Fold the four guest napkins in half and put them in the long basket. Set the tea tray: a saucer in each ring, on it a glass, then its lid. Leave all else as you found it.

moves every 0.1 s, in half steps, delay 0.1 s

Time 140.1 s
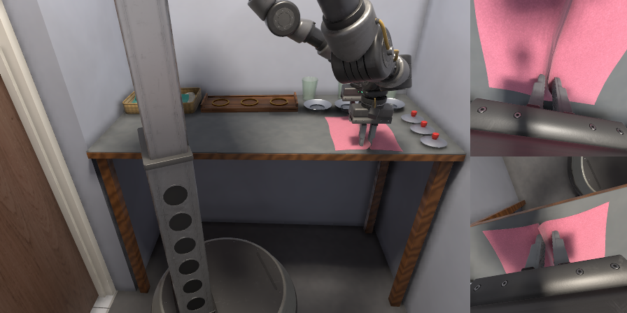C531 R597632469500600500401500511008e562547413 L603632514500600501401500511008e534541511

L498506500
R498506500
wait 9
R498504500
hold
R498506500
hold
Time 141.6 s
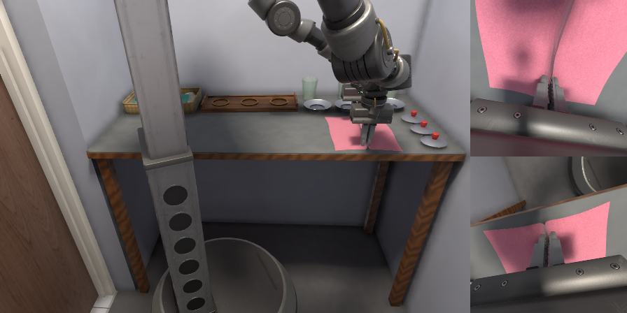C531 R598632469500600500401500511005e563547413 L603632514501600501401501511005e535541511

hold
hold
hold
hold
hold
R498504500
hold
R498506500
hold
hold
hold
hold
hold
hold
hold
hold
hold
R498504500
hold
R498506500
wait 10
R498504500
hold
R498506500
hold
hold
hold
hold
hold
R498498500502502500500 L498500500498502500500
R498490500502504498500 L498492500498504498500
R500478500501504494495 L498478502497504497495
R500466500498502492500 L498466500499502494500
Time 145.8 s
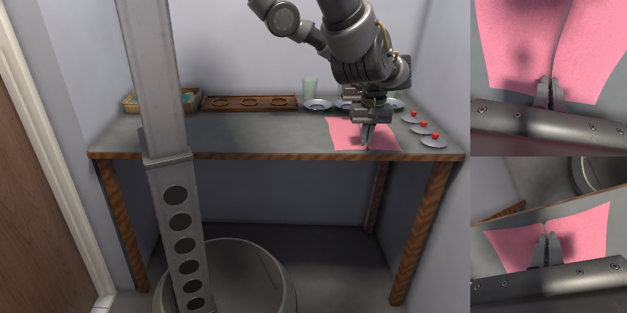C531 R597631470501600500401501512004e561549412 L603631514501600500401501513004e531544511

R498458500498500492500 L500458500498500492500
R498456500498500492500 L500454498500500490500
R498456498498500492500 L498454500500500490500
R500454498498500490500 L496454499498500490500
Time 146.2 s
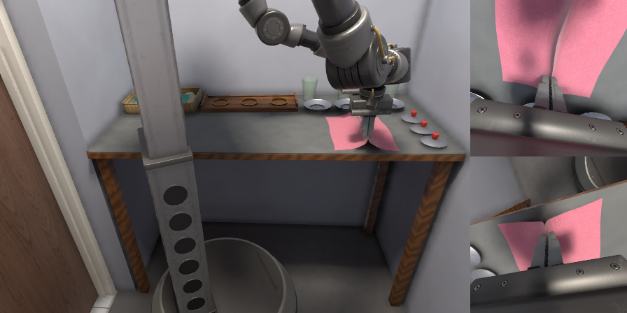C531 R597624470506600500401506513002e559550410 L603624514506600499401506513002e526548511

R495454497499500488500 L491456498498498488500
R489456496499500486500 L487456497497498486500
R483460496497498484500 L480460494499498486500
R478460494497498484500 L476462493499498484500
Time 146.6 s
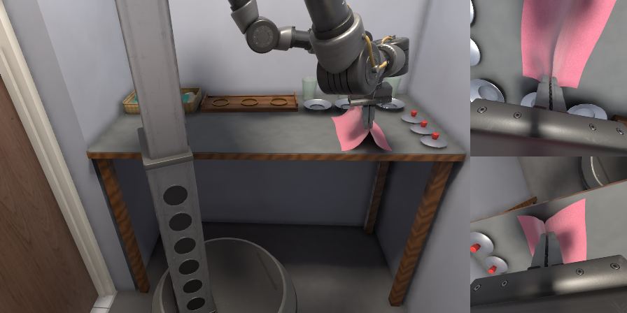C531 R596614469515599499402515513002e553554409 L601614514515599498402515512002e515554509

R476466493497498484500 L474466491499498484500
R474468491498498482500 L470468492499498484500
R473472489498496482500 L469470490498498482500
R471472490498496482500 L467474491498496482500
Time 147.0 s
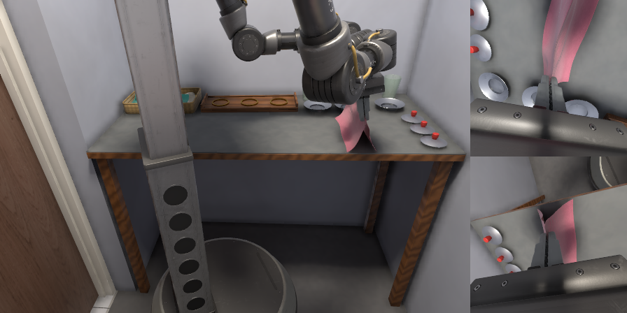C531 R592608468524597498404524511002e547557407 L597608512524597497404524511002e506558508

R471472490498496482500 L467474491498496482500
R469474490498498482500 L465474491498498482500
R471474490498498482500 L465474491498498482500
R469474490498498482500 L465474491498496482500
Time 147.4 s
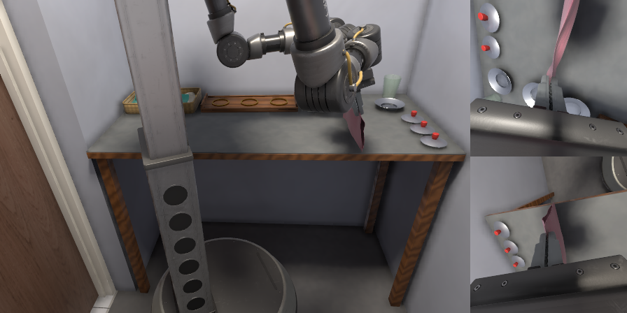C531 R587603466536593498407536508002e543559402 L591603510536593497407536508002e494562506

R473474489497496484500 L467476491499496484500
R476478491497498486500 L472478492499498486500
R480482494498498488500 L478482492499498488500
R487488497500498490500 L485486495500498490500
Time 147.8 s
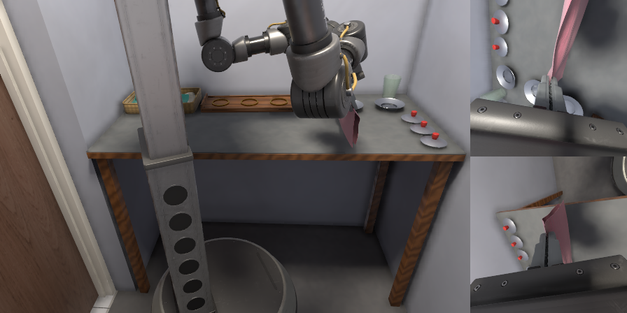C531 R581598464546589497411546506002e540560399 L584598509546589497411546506002e483564503

R493494497 L491494498
hold
hold
hold
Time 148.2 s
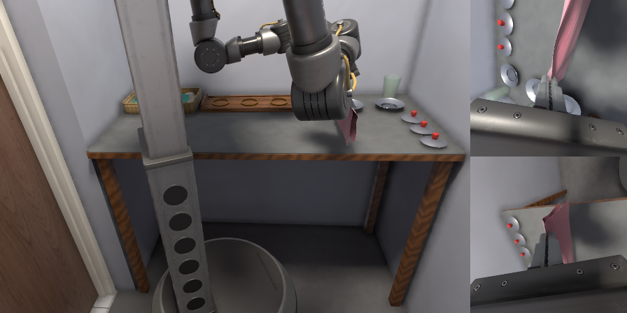C531 R579596463550587498413550505002e540561397 L582596508550587497413550505002e479564503

hold
hold
hold
hold
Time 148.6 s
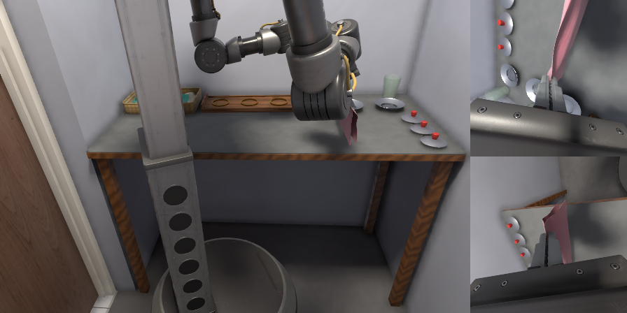C531 R579596463550587498413550505002e540561397 L582596508550587497413550505002e479564503

hold
hold
hold
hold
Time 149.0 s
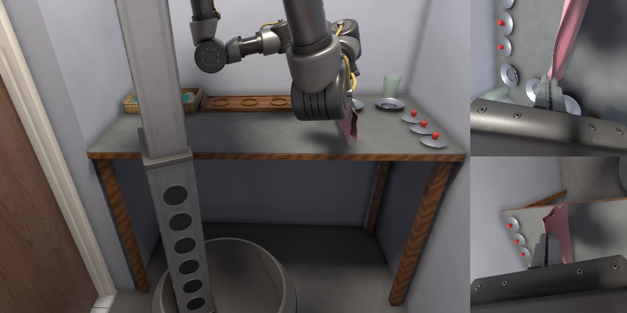C531 R579596463550587498413550505002e540561397 L582596508550587497413550505002e479564503

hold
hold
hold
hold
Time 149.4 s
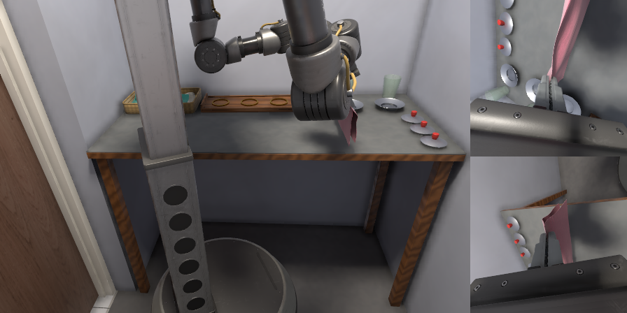C531 R579596463550587498413550505002e540561397 L582596508550587497413550505002e479564503

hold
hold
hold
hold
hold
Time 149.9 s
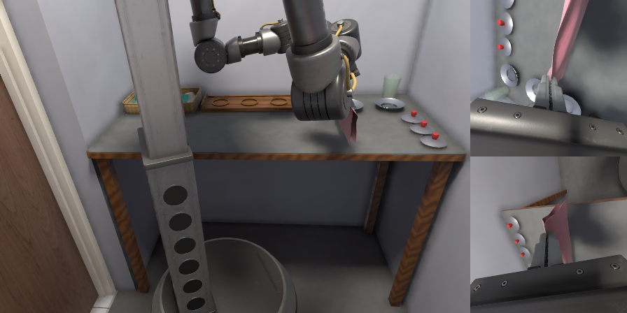C531 R579596463550587498413550505002e540561397 L582596508550587497413550505002e479564503

B500500503
B499500509
B498500517
B497500525
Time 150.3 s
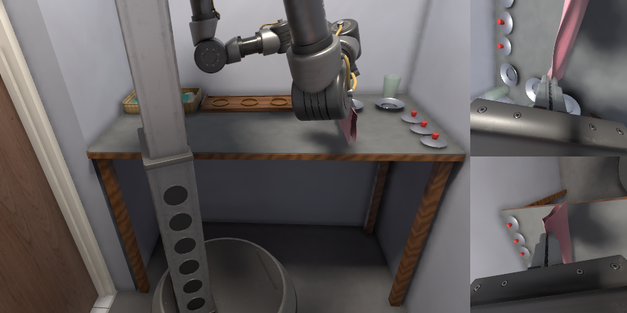C531 R579596464550587498413550505002e540561398 L581596509550587497413550505002e478564503

R498498502 B496500532
B496500539
L498500500 B495500545
B494500552
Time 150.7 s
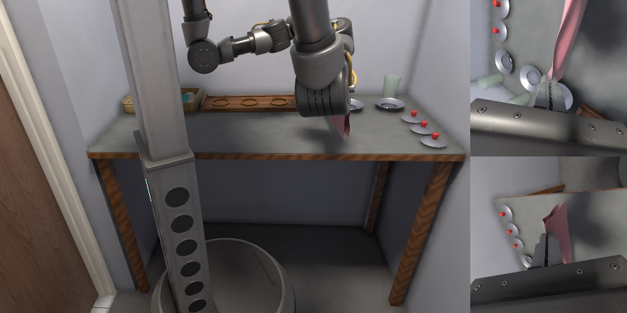C531 R575596472550587502413550497002e542561403 L574596517550587502413550497002e472564502

B493500558
R498500500 L498498500 B493500564
B492499569
B491499575
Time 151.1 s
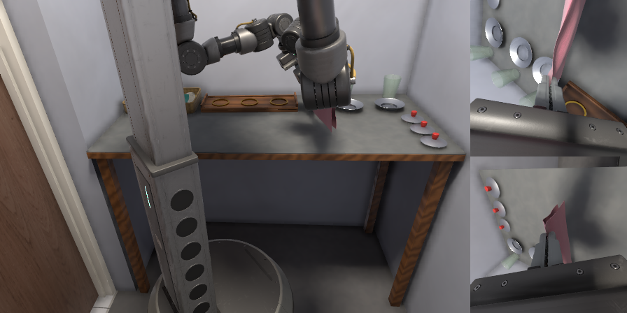C531 R567596487549587510415550484002e546561413 L559596531549587509415550484002e460564500

B491499577
B491499581
R498500500 L498500500 B491499583
B490499587
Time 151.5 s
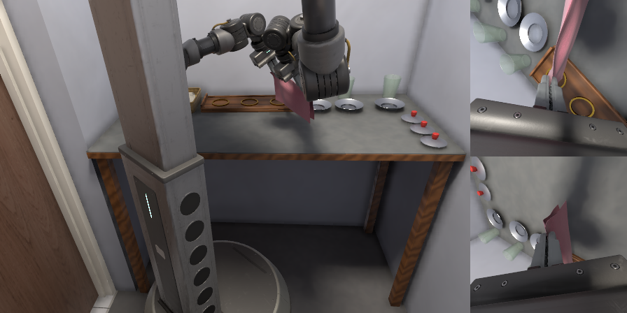C531 R552596504545587520420550466002e547561428 L534596545546587520420550466002e445564493

B490499588
B490499588
B490499589
B489499590
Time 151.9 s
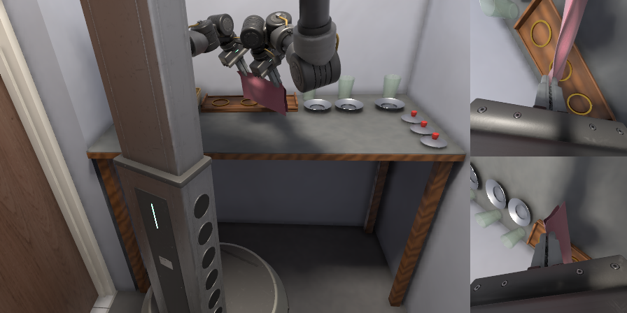C531 R531596520539587531431550447002e545560444 L504596555539587530431550447002e430564482

B490499590
B490499588
B491499585
B490499584
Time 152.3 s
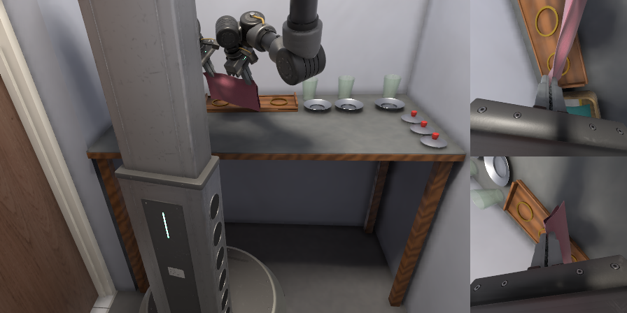C531 R503596530529587541449550430002e537560463 L467596556529587540449550430002e416564463

B491499580
B491499575
B492499570
B493499567
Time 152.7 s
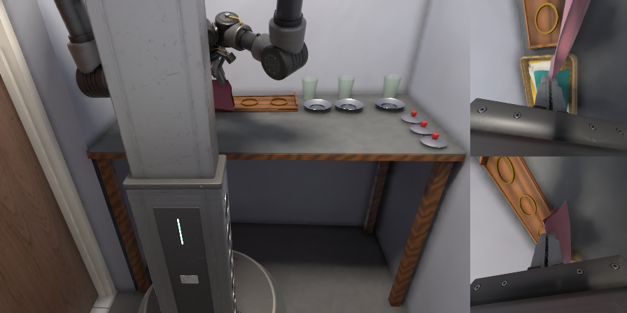C531 R483596532520587546464550421002e530560472 L442596550521587545464550421002e411564452

B493499562
L502500502 B494499556
R502500500 B494499549
B495499543
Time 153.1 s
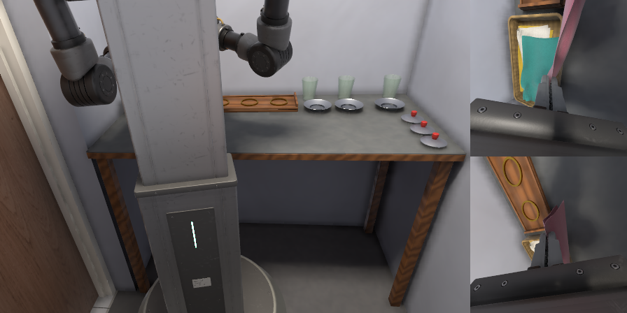C531 R464596531512587548479550416002e522560480 L421597541512587548479550416002e408564439

B496499536
B497500529
R502500502 B498500522
L502500502 B499500514
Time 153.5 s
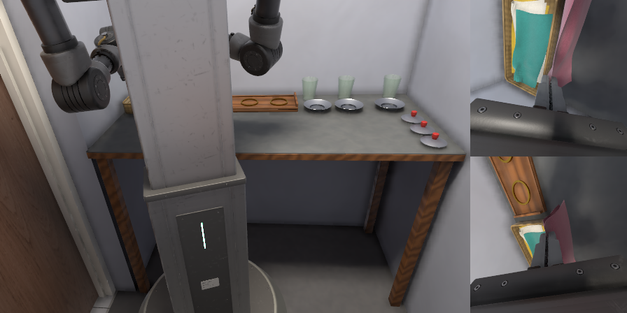C531 R453596528506587549488550414002e516560484 L409596534507587549488550414002e407564431

B500500507
hold
hold
hold
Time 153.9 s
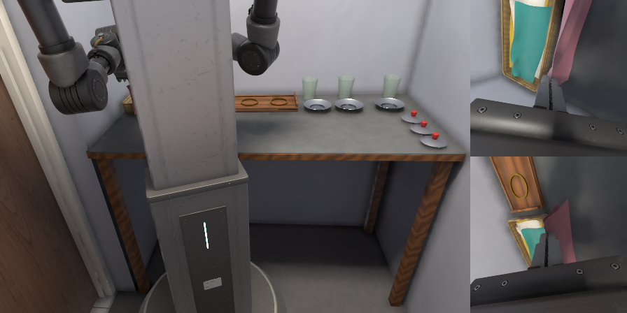C531 R451596528505587549490550414002e515561485 L407596533506587549490550414002e407564429

hold
hold
hold
hold
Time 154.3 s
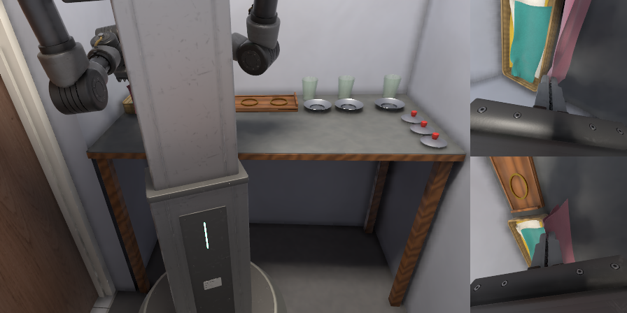C531 R451596528505587549490550414002e515561485 L407596533506587549490550414002e407564429

hold
hold
hold
hold
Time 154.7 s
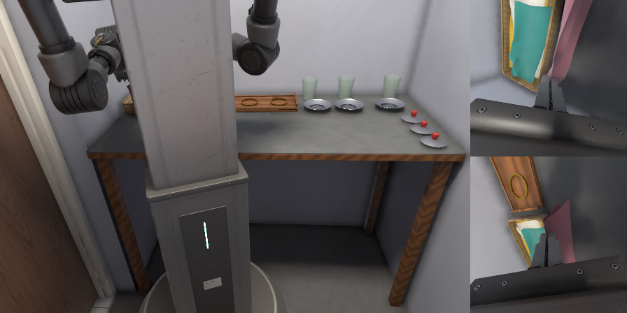C531 R451596528505587549490550414002e515561485 L407596533506587549490550414002e407564429

hold
hold
hold
R495502503 L497502503
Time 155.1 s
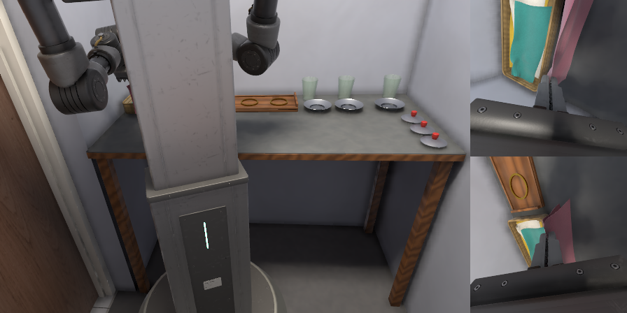C531 R451596528505587549490550414002e515561485 L407596533506587549490550414002e407564429

R489504506500500498500 L489504504
R482508510498500498500 L482508510498500500500
R478512511 L476510511498498500500
R473514516496498501500 L470512514496498501500
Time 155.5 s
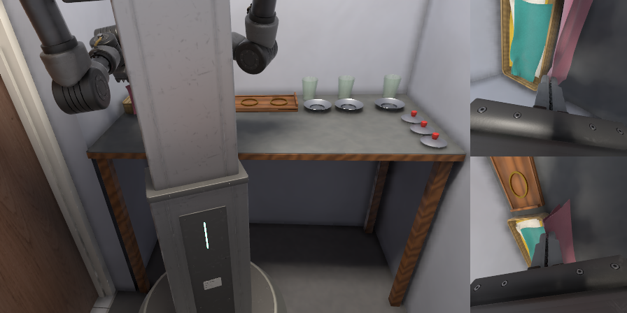C531 R449597529506587549491549414002e513560487 L405597533506587549490549414002e408564430

R469514519 L468514515
R467514519496498501500 L469516517496498501500
R467514519496498501500 L469516517
R470514521496498501500 L469514519496498501500
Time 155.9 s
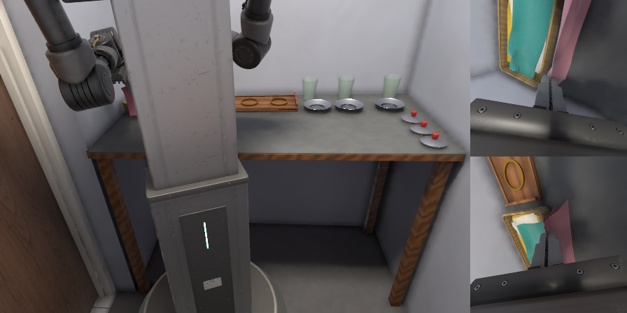C531 R443600533505588547491547412002e508556495 L399600537505588547491547412002e409563436

R472514524496498501500 L472514522
R480514529 L478512529496498501500
R487512534496498501500 L484512532
R494512538496500501500 L493510536496498501500
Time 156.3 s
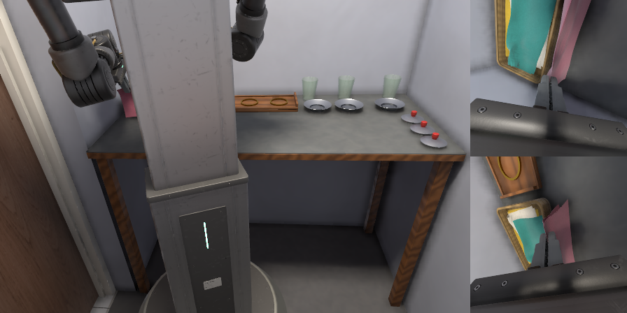C531 R438603537505589545492546411002e505553501 L394603541504589545492546411002e409562440

R498510539496500501500 L500510537
R502508538 L502508538498500500500
R504508538498500500500 L502508538498500500500
R504508538498500500500 L504508538
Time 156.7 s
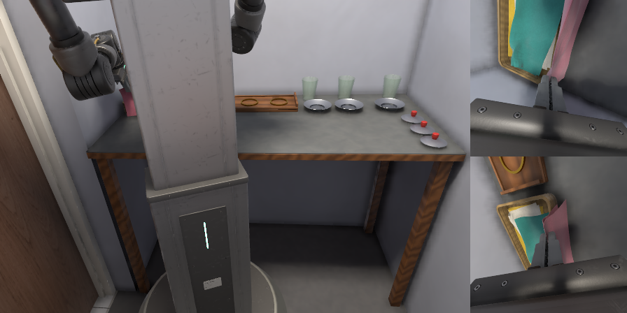C531 R438605545504590544492544410002e504548509 L393605549504590544492544410002e406560450

R504508538 L504508538498500500500
R504510538 L504510538
R504512538498500500500 L504510538e485488536
R504514538 L506514536e479488535
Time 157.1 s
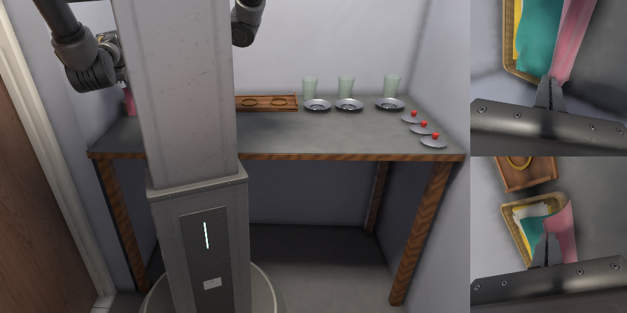C531 R438607551504590543492543410002e505545514 L394607555503590543492543410002e405559455

R504514538 L502514536500500500500e481486535
R504514536 L502514536e489484537
R504516536 L504514536
R504514536 L504514536
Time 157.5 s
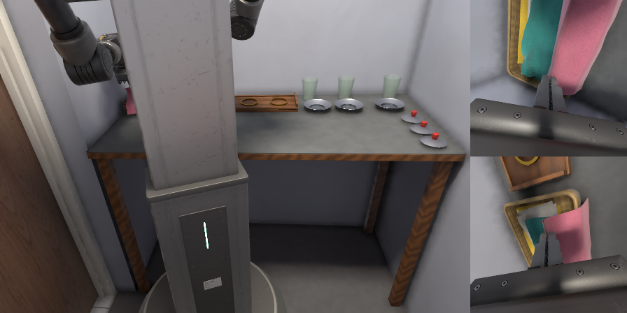C531 R439610559504591542492542410002e504541519 L394610563503591542492542410002e402556462

R504516536 L504516536
R503516534 L504518536
R503520534 L503520534
R501522533 L503520532
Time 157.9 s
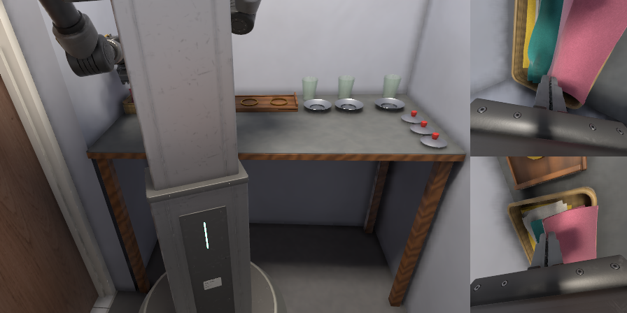C531 R440613566504591542492542410002e503537522 L395613570503591542492542410002e401552470

R502524530 L502522530
R501524526 L502524528
R503522524 L501522524
R502518518 L502518518
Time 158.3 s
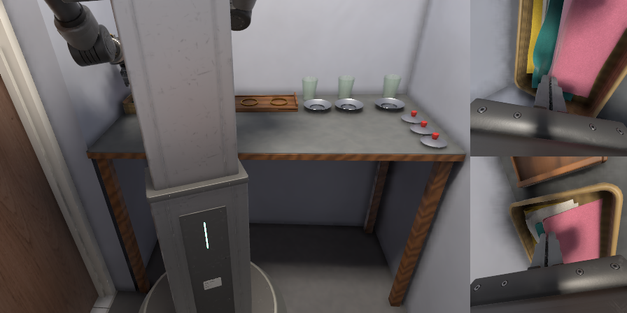C531 R440617572504591542492542410002e500535524 L396617576503591542492542410002e400547478

R501512514 L502512512
L501506506
hold
hold
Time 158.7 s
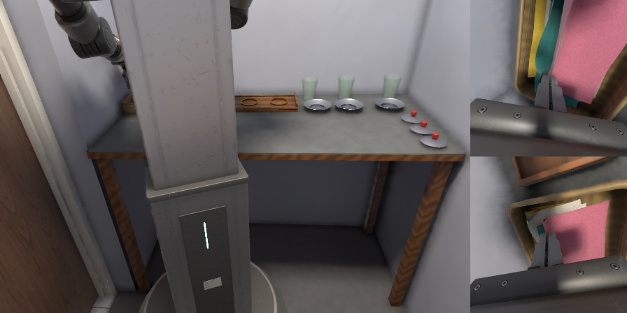C531 R440620575504591542492542410002e497534524 L396620579504591542492542410002e399543482

hold
R500500500500500500518 L500500500500500500518
hold
L500500500
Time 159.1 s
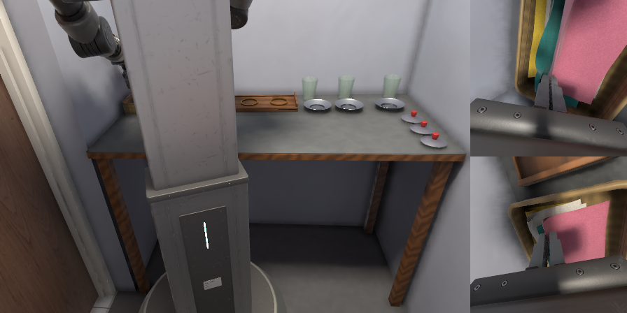C531 R440620575504591542492542410013e498534524 L396620579504591542492543410005e399543482

hold
R500500500500500500520 L500500500500500500520
hold
hold
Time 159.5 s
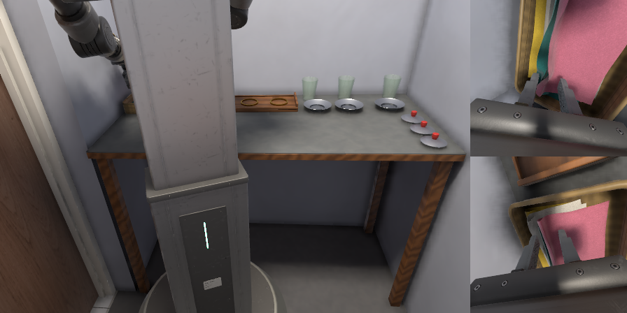C531 R440620575504591542492542410040e497534524 L396620579504591542492543410040e399543483

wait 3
R499498496500500502496 L499498496500500500497
R498494490502500502489 L496496491
R495492485 L495492485500500500492
R492490481502500500494 L492490481502500500486
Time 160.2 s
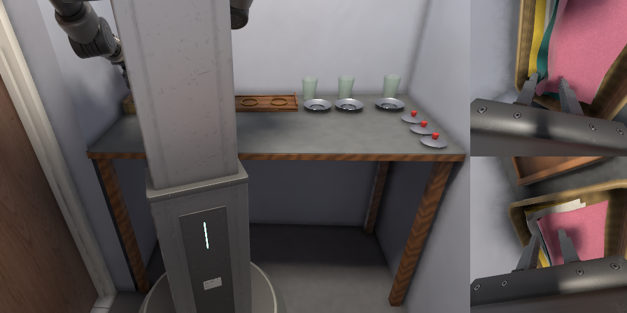C531 R440620574503590542492543410029e498534524 L396620578504591542492543410037e399544482

R491494475502500500500 L491492477
R490500471502500500496 L488502472502500500496
R492508471502500500500 L490508471502500500500
R491512475502500500497 L493512475504500499497
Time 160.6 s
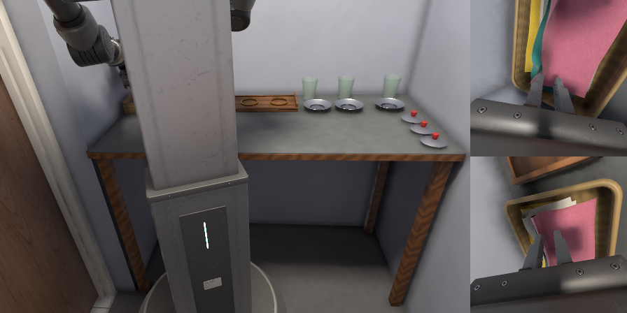C531 R439619570504590544492544411019e499536523 L394619574504590543492543410019e399548475

R496518489504500499500 L496516489506500499500
R497520503506500499500 L499518504506500499500
R502516518508500498500 L500516518506500501500
R501512526508498500500 L502512528506500501500
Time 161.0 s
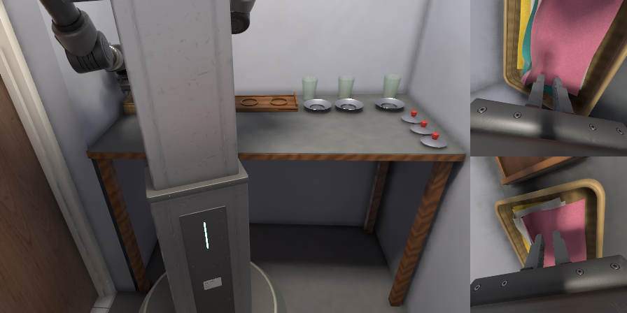C531 R437622567504589546492546412016e498537521 L393621571504589546492546412016e399551472

R503508532508500500500 L503510532508500500500
R503506532508500500500 L503506532508500498500
R503502532506500499500 L502504530508500498500
R503502532506500499500 L502502530506500499500
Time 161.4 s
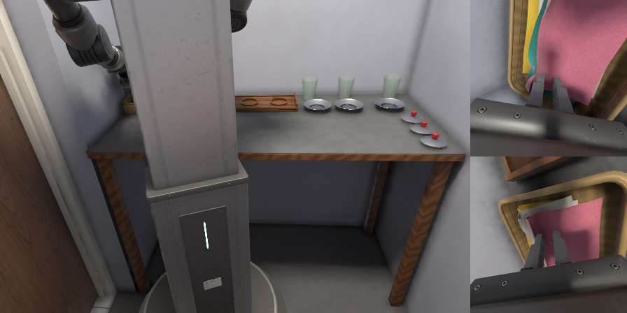C531 R438624573504586551492551414016e495535521 L393624577504586550492550414016e398547477

R502502530506500499500 L503502532506500501500
R501502526508500500500 L504502528506500501500
R503502522 L502500520
R501500516 L501500514504500499500
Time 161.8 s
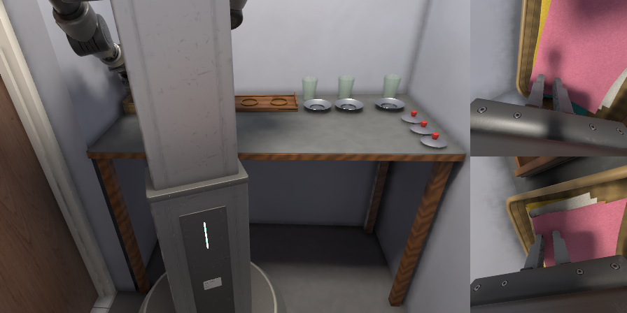C531 R438624579505584554493554416016e492534521 L394624583504584554492554416016e397541485

R502498508502500500500 L500498508
hold
R500500500
hold
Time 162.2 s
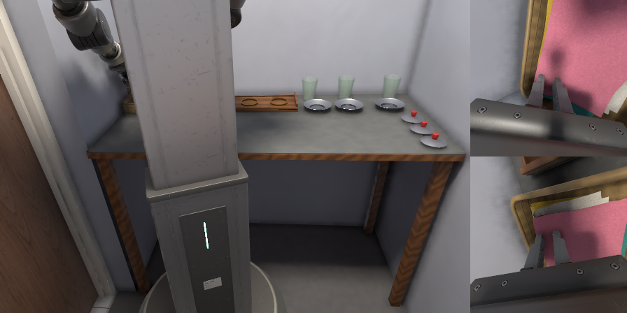C531 R439624581505583556493556417016e491534521 L394624585505583555493556417016e396539487

hold
R499484496498500500503 L500484498498500500503
R500466492496500501510e529492522 L499466494496500501508
R505444485493502504500e549492530 L500442482492500500500
R517436476491508506512 L504432469490500500505
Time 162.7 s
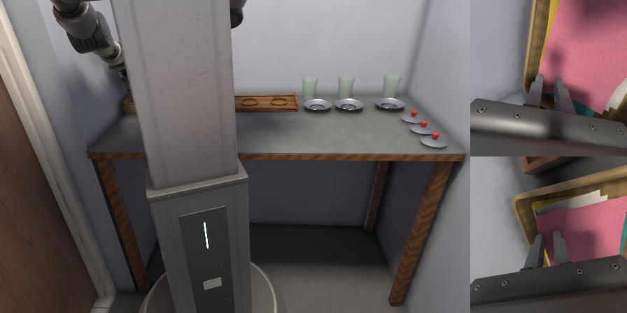C531 R438620580505584554492555417026e496532524 L394620584505584554493554416024e398544482

R538438467490518510500 L507434445490500500500e516550431
R561452458491526516507 L509446427490500502504e514552421
R574470456494532518500 L508462414492500502500e513550417
R580480454496536519508 L510472414492500502503e514542421
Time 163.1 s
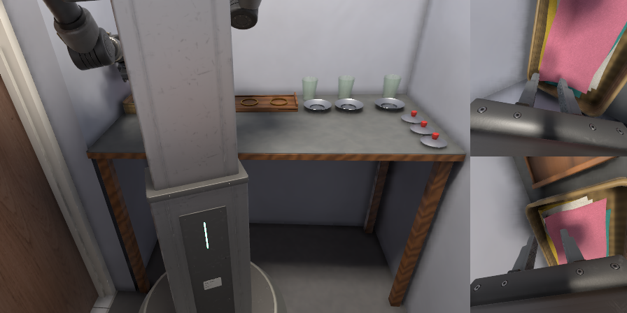C531 R444610574504587549481549415042e508536525 L394610575504587549492549413033e401551472

R579490457496536519500 L511482418494500499500e513534428
R579494459498536519506 L510488422494500499500
R578496463497536517500 L509490428494500499500
R578498465497538515507 L508492431494502501505
